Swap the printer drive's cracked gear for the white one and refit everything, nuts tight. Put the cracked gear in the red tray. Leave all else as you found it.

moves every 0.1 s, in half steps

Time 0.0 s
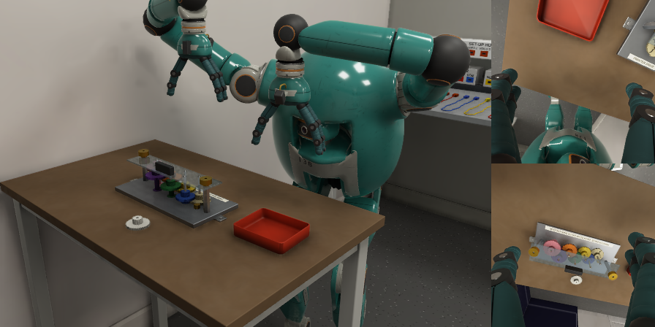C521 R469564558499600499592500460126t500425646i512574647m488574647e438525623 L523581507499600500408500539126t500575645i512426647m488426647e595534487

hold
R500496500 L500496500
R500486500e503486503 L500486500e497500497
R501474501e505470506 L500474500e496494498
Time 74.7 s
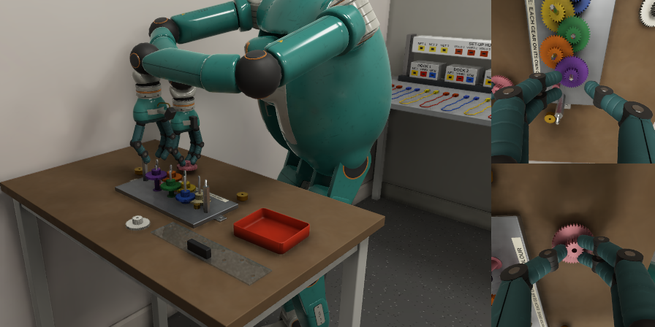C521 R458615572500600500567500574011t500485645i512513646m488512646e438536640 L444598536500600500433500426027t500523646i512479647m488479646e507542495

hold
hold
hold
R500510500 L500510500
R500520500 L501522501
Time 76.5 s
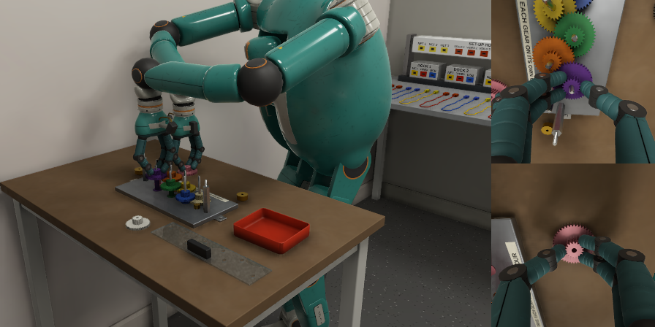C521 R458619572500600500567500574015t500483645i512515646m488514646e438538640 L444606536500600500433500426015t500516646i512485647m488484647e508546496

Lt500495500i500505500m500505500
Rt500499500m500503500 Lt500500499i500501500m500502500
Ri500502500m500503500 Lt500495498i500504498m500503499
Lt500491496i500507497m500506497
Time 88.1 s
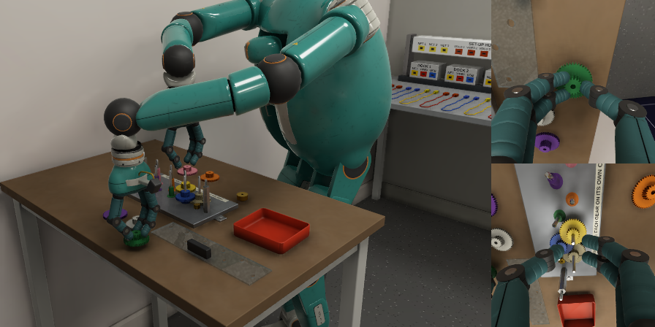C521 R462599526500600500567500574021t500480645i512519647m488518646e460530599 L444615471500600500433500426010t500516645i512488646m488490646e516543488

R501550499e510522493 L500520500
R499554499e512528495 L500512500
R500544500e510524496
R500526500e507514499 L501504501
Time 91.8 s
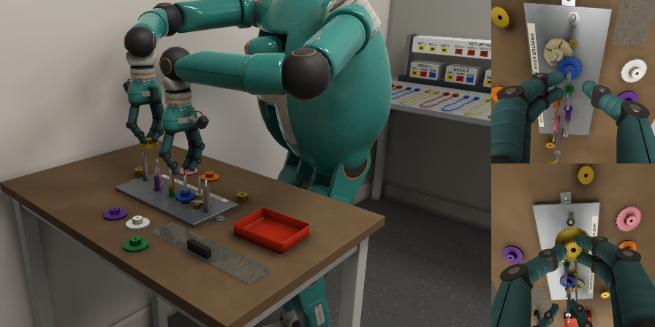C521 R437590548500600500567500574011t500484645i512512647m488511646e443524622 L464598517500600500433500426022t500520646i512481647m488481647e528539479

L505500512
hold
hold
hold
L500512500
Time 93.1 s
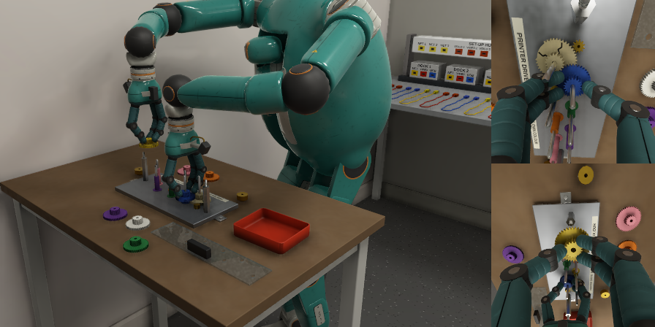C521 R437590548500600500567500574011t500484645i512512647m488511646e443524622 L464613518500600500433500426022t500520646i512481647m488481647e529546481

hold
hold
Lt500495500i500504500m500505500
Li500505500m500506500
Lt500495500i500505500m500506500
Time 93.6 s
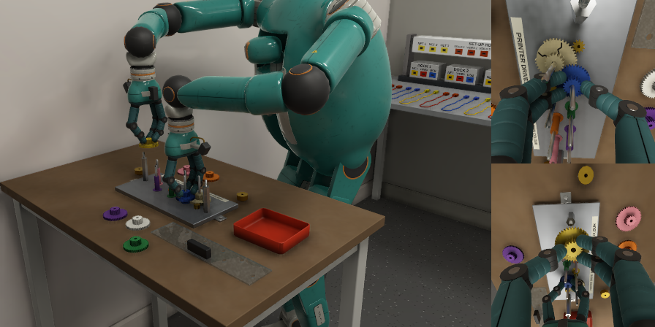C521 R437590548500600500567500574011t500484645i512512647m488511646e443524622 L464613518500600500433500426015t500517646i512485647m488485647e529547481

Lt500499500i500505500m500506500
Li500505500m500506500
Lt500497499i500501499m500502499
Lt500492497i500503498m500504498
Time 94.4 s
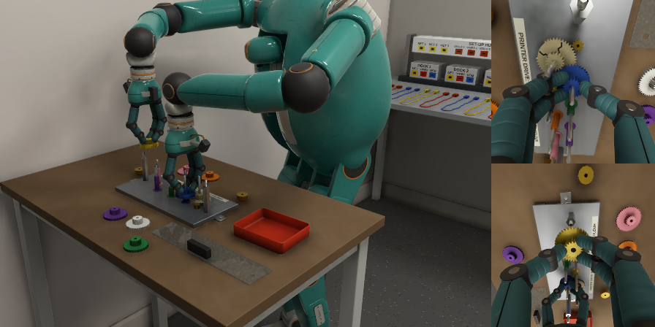C521 R437590548500600500567500574011t500484645i512512647m488511646e443524622 L464610518500600500433500426011t500515646i512487646m488488647e529546481

L501450501
L500444500
L500442500
L500448503
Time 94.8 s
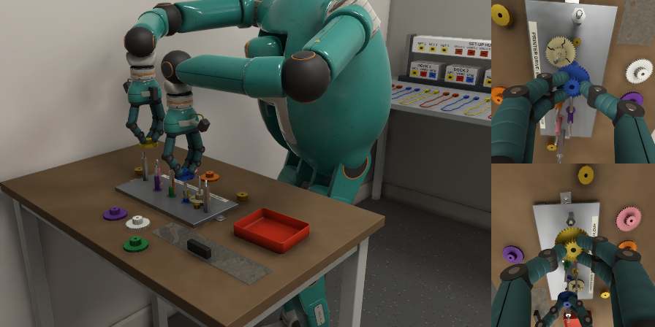C521 R437590548500600500567500574011t500484645i512512647m488511646e443524622 L464598518500600500433500426011t500515646i512487646m488488647e528540479

L507464507
Ri500492497m500495498 L515480516
L529496533
L541512549
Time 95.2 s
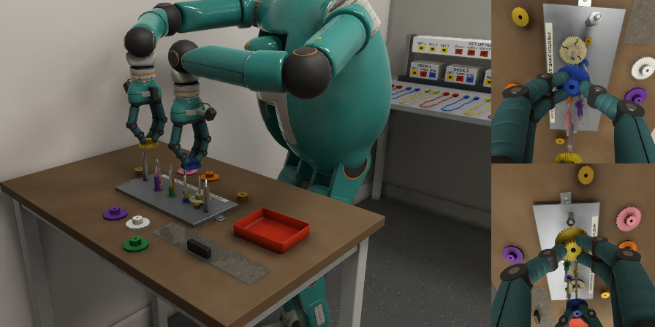C521 R437590548500600500567500574011t500484645i512512647m488511646e443524622 L469595523500600500433500426011t500515646i512487646m488488647e529538478

L553530562
L560544570
L557556564
L548560556
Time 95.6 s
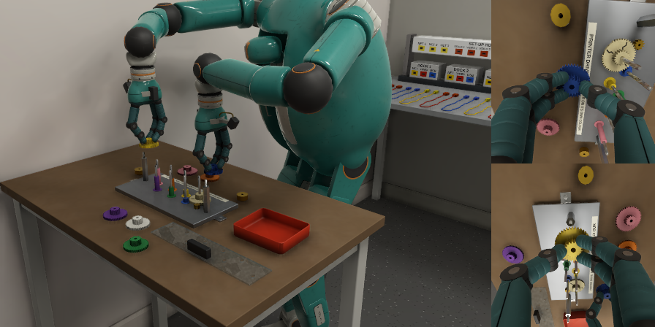C521 R437590548500600500567500574011t500484645i512512647m488511646e443524622 L481605537500600500433500426011t500515645i512487646m488488647e530546480

L536556540
L521548524
L509532510
L503518503
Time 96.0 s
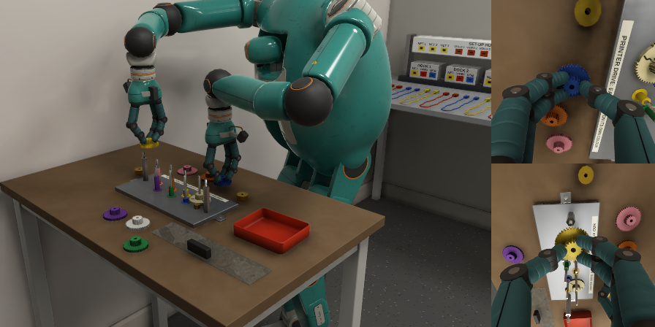C521 R437590548500600500567500574011t500484645i512512647m488511646e443524622 L485614542500600500433500426011t500515645i512487646m488488647e531553483

L500508500
hold
hold
L500510500
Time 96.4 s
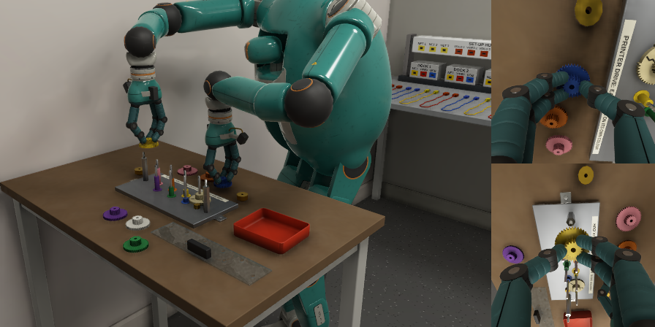C521 R437590548500600500567500574011t500484645i512512647m488511646e443524622 L485615542500600500433500426011t500515645i512487646m488488647e531553483

L500518500
L500518500
L500512500
L500506500
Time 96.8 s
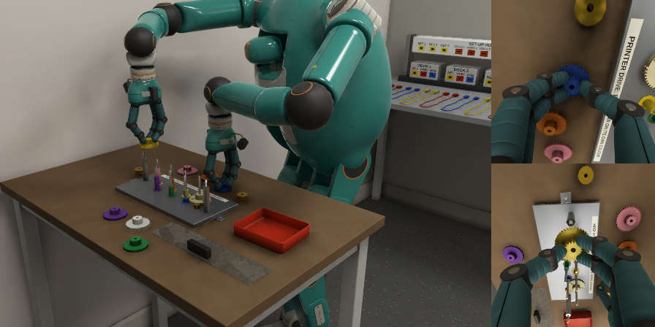C521 R437590548500600500567500574011t500484645i512512647m488511646e443524622 L485619542500600500433501426011t500515645i512487646m488488647e532555483

L500502500499500501500
hold
hold
Lt500494498
L500498500t500498499i500502499m500502499
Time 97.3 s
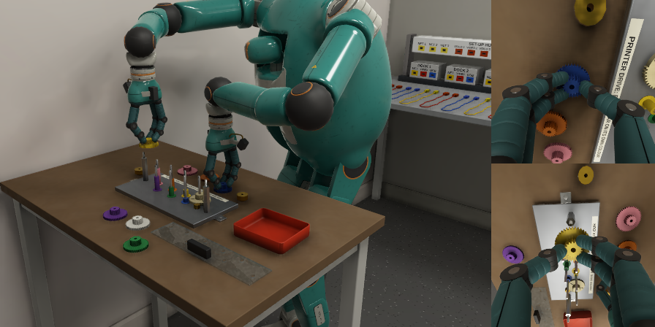C521 R437590548500600500567500574011t500484645i512512647m488511646e443524622 L485619542500600500433500426011t500515646i512487646m488488647e532555483

L500496500t500501500i500499500m500499500
L500494500t500502500i500498500m500498500
L500484500t500503500i500496500m500497500
L500474500t500504500i500496500m500496500
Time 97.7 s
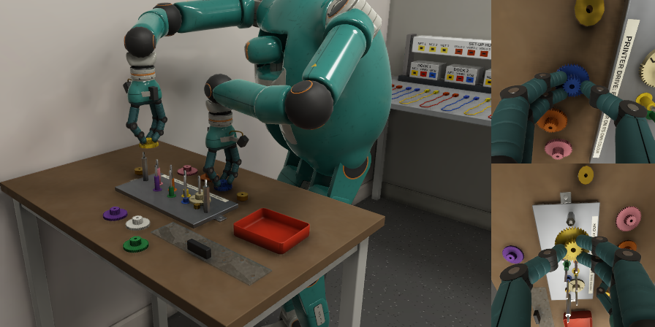C521 R437590548500600500567500574011t500484645i512512647m488511646e443524622 L485616542500600500433500426016t500518646i512484646m488485647e531555483

L499462499t500502500
L499452499t500501500m500496500e489470491
L492446488
L487446474
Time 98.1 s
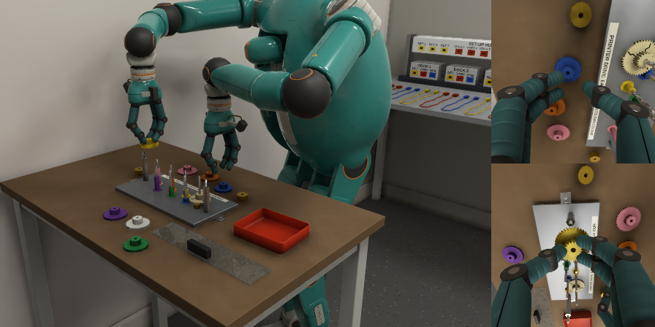C521 R437590548500600500567500574011t500484645i512512647m488511646e443524622 L484606540500600500433499426021t500520646i512482646m488481647e530549481

L475452448
L462458427
L456472418
L459486421
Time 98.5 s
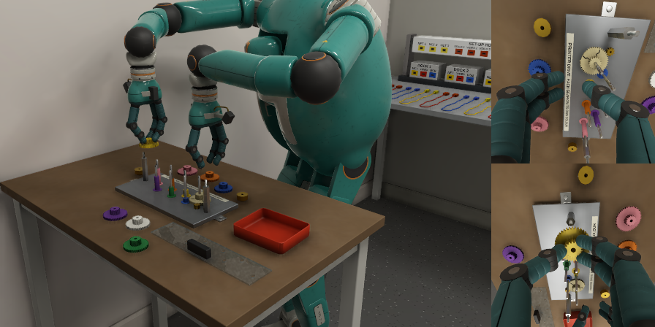C521 R437590548500600500567500574011t500484645i512512647m488511646e443524622 L476598525500600500433500426021t500520646i512481646m488481647e533540477

L471496440
L482500462500500500500
L491502484
L497502497
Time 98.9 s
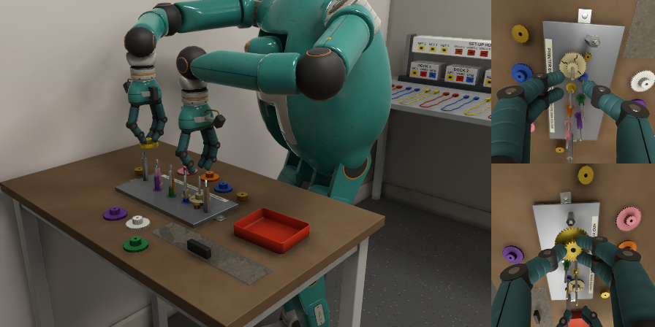C521 R437590548500600500567500574011t500484645i512512647m488511646e443524622 L472598518500600500433500426021t500520646i512481646m488481647e535538476

hold
hold
L500514500
L501530499
L501544499
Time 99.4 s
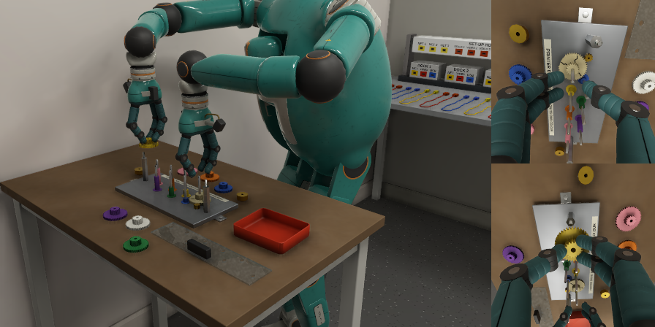C521 R437590548500600500567500574011t500484645i512512647m488511646e443524622 L472601518500600500433500426021t500520646i512481646m488481647e535540476

L500550500
L500554500
L500548500
L500536500
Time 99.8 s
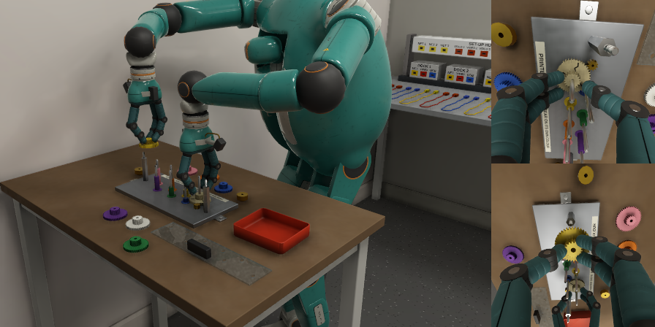C521 R437590548500600500567500574011t500484645i512512647m488511646e443524622 L472612518500600500433500426021t500520646i512481646m488481647e535546477

L500522500
hold
L500502500
hold
hold
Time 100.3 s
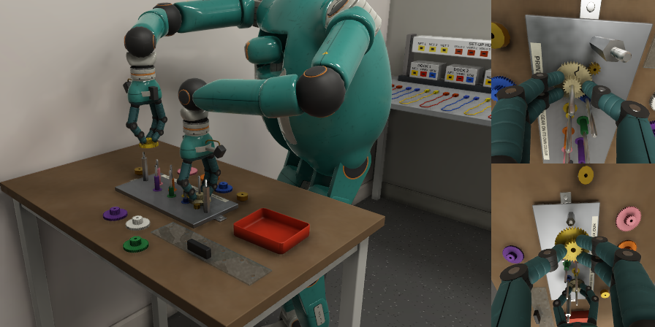C521 R437590548500600500567500574011t500484645i512512647m488511646e443524622 L472615517500600500433500426021t500520646i512481646m488481647e535547478

Lt500495500i500504500m500505500
Lt500494500i500505500m500506500
Lt500494500
Lt500499500i500505500m500506500
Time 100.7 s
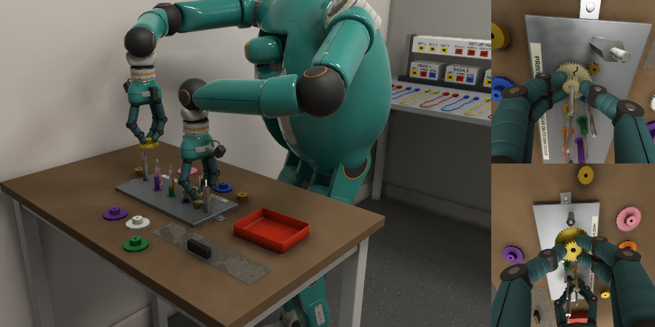C521 R437590548500600500567500574011t500484645i512512647m488511646e443524622 L472615517500600500433500426013t500516646i512485647m488486647e535547478

Lt500498499i500501500m500501499
Lt500494498i500503499m500504499
Lt500489496i500505498m500506498
Lt500487495i500508497m500508497
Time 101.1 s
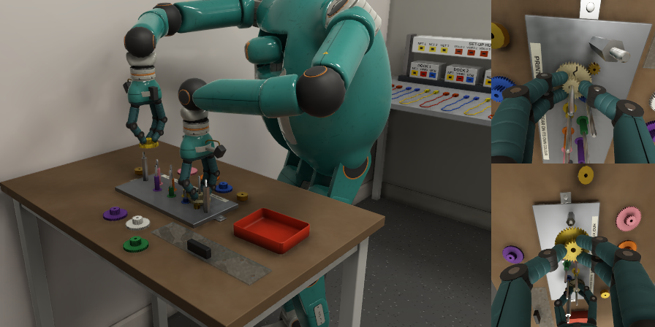C521 R437590548500600500567500574011t500484645i512512647m488511646e443524622 L472615517500600500433500426011t500514646i512486647m488487647e535547478

L501498501
L501480501t500488495i500509496m500509496
L501460501t500489496i500508497m500508497
L500444500t500490496i500506498m500506498
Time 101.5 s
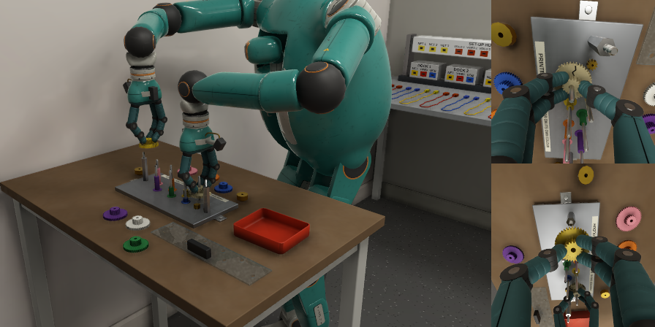C521 R437590548500600500567500574011t500484645i512512647m488511646e443524622 L472609517500600500433500426010t500514646i512487646m488488646e535545477

L500438500t500491496i500505498m500505498
L500438500
L501442499t500491497
L507452493t500492497i500506498
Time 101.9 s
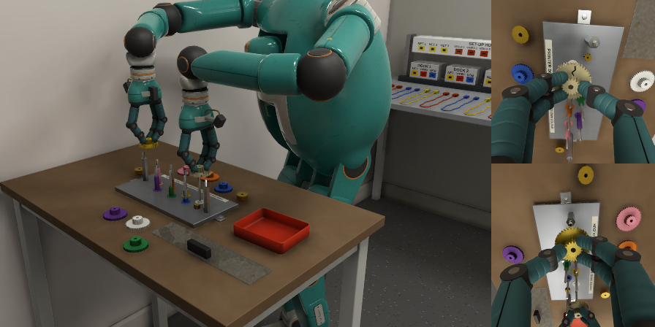C521 R437590548500600500567500574011t500484645i512512647m488511646e443524622 L473596517500600500433500426010t500514645i512486646m488487647e535539476

L515466484
L534480469
L551490455
L563500441e579464475
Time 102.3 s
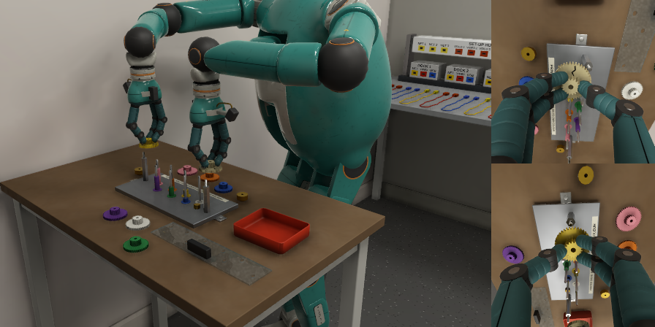C521 R437590548500600500567500574011t500484645i512512647m488511646e443524622 L481592509500600500433500426010t500514646i512486646m488487647e544534472

L569506436e589458479
L573514435
L572520433
L575528433
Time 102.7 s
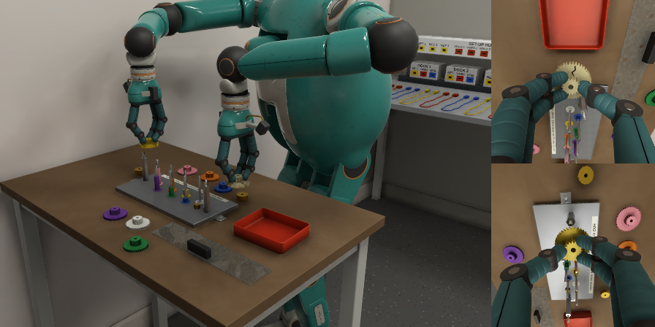C521 R438590548500600500567500574011t500484645i512512647m488511646e443524622 L497596495500600500433500426010t500514646i512486646m488487647e563525469

L572528433
L564530440
L555532448
L539532463
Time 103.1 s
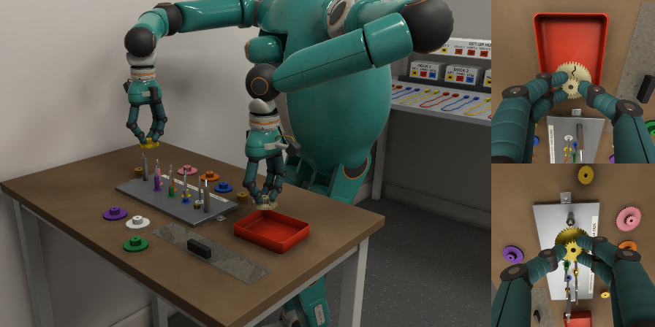C521 R438590548500600500567500574011t500484645i512512647m488511646e443524622 L510603482500600500433500426010t500514646i512486646m488487647e578516470

L524530479
L510526491
L503522497499500499500
L500516500
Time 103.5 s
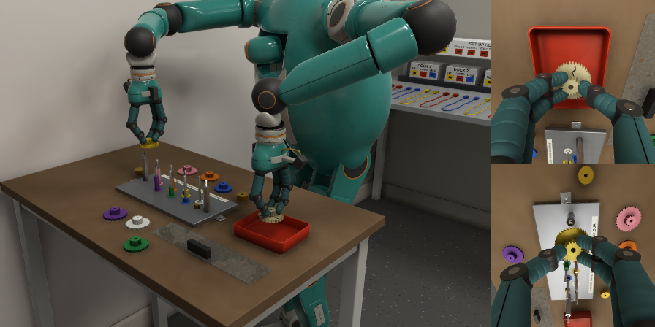C521 R437590548500600500567500574011t500484645i512512647m488511646e443524622 L512608480500600500433500426010t500514646i512486646m488487647e579517470

L500508500
hold
hold
Rt500507498i500491496m500496499 L510512502
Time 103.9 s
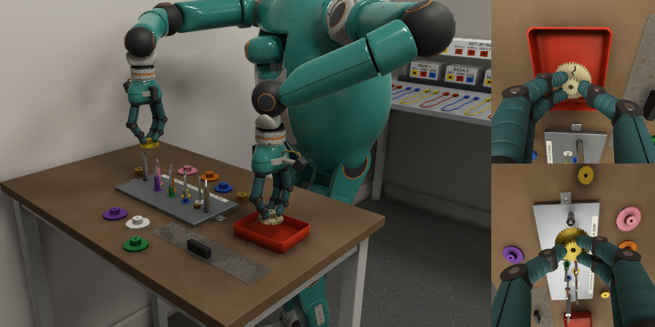C521 R437590548500600500567500574011t500484645i512512647m488511646e443524622 L512609480500600500433500426010t500514646i512486646m488487647e579518470

L518524502
L515534502
L506538500
L500530500
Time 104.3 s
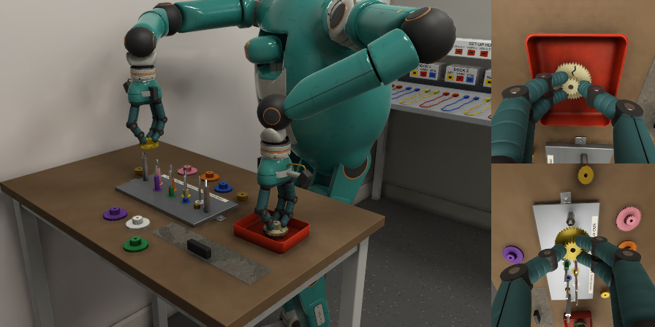C521 R437590548500600500567500574011t500483646i512511646m488511647e443524622 L515616481500600500433500426010t500514646i512486646m488487647e579521470

L500518500
hold
L500502500
L500500500
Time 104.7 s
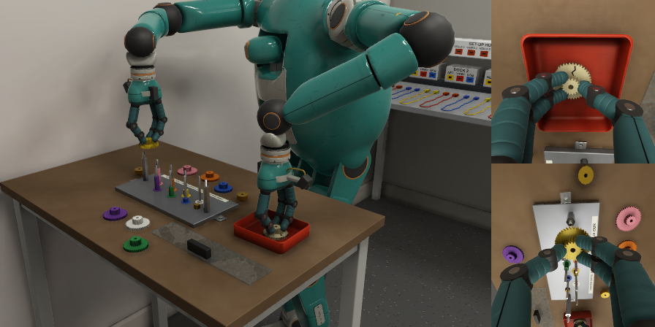C521 R437590548500600500567500574011t500483646i512511646m488511647e443524622 L515618481500600500433500426010t500514646i512486646m488487647e579522470

Ri500493497
Lt500494498i500505498m500505498
Lt500498499i500502499m500502499
L500498500t500501500i500499500m500499500
L500496500t500502500i500498500m500498500
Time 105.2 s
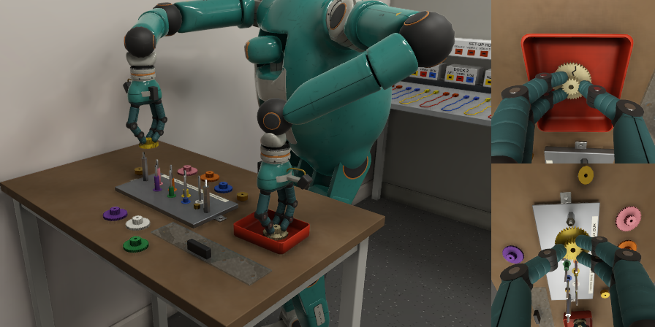C521 R437590548500600500567500574011t500483646i512511646m488511647e443524622 L515618481500600500433500426012t500515646i512485646m488486647e579522470

L500494500t500503500i500496500m500497500
L500486500t500504500i500496500m500496500
L500476500i500496500m500496500
L500468500i500499500
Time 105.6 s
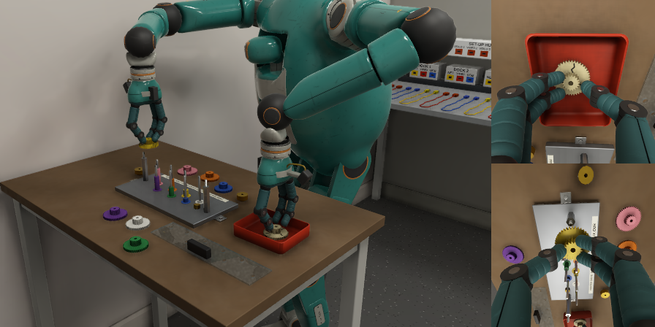C521 R437590548500600500567500574011t500483646i512511646m488511647e443524622 L515615481500600500433500426020t500519646i512481647m488482647e580520470

L497464500m500499500
L489464502
L476470503
L456478507
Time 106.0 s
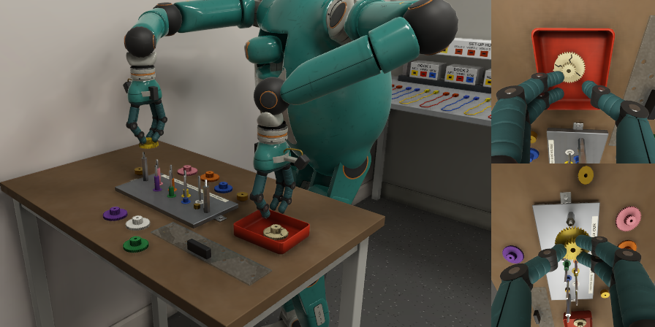C521 R437590548500600500567500574011t500483646i512511646m488511647e443524622 L513608481500600499433500426021t500519646i512481647m488481647e579517470

L434482510e452530492
L416486514
L407488516
L403492517
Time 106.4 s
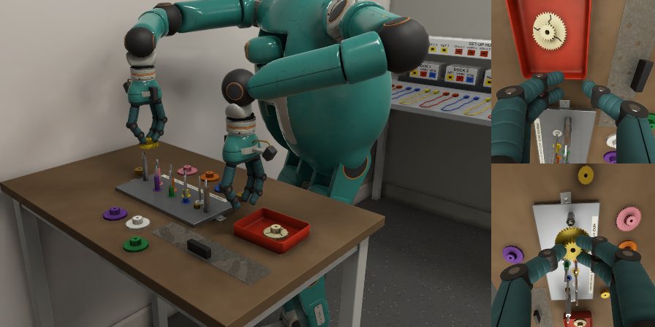C521 R437590548500600500567500574011t500483646i512511646m488511647e443524622 L495604484500600500433500426021t500519646i512481647m488481647e566526469

L401494516
L403498517
L403502517
L404506516
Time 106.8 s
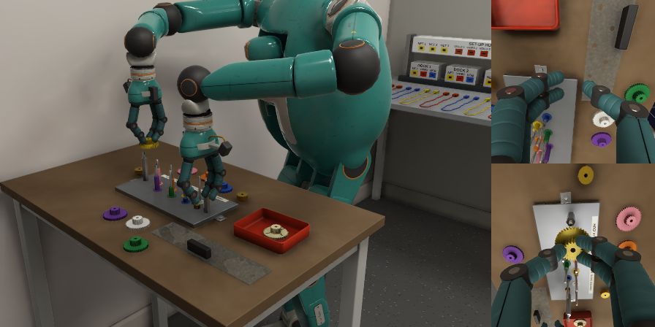C521 R437590548500600500567500574011t500483646i512511646m488511647e443524622 L477603487501600500433500426021t500519646i512481647m488481647e546535472

L404508516501500501500
L403514517
L406520517
L414524515
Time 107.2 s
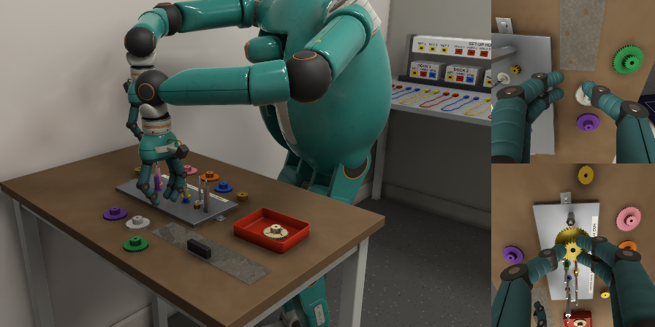C521 R437590548500600500567500574011t500483646i512511646m488511647e443524622 L453606491501600501433501426021t500519646i512481647m488481647e526541480

L426524513
L449524508
L470520505
L486514502
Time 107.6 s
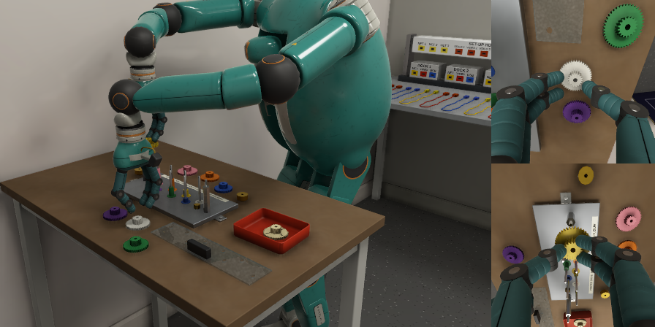C521 R437590548500600500567500574011t500483646i512511646m488511647e443524622 L441611493500600500433501426021t500519646i512481647m488481647e515543489

hold
Rt500508497i500494498m500495498 L500502500
hold
hold
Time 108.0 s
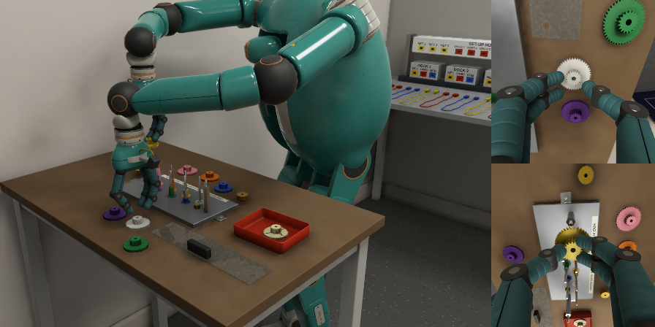C521 R437590548500600500567500574011t500483646i512511647m488511646e443524622 L440612494500600500433500426021t500519646i512481647m488481647e514544489

hold
L499516499
L497532497
L497532500
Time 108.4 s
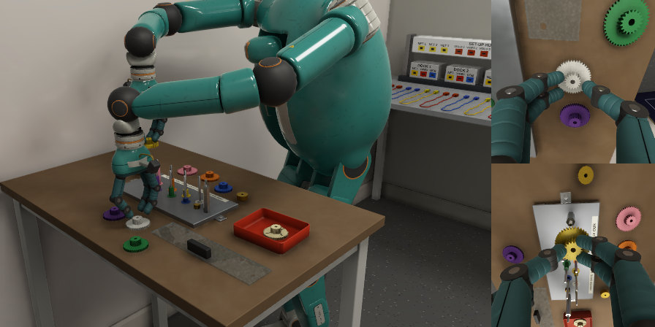C521 R437590548500600500567500574011t500484646i512511647m488511646e443524622 L440615493500600500433500426021t500519646i512481647m488481647e514545490

L499522501
L501512501
hold
hold
